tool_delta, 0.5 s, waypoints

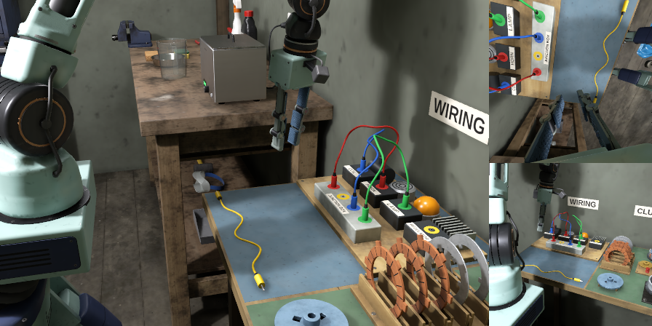R 83 349 953, -10 99 13, -77 0 -64, 34. Base. Camera 516, 0 39 92, 100 1 0

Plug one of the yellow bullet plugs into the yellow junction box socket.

R413571552514440532505
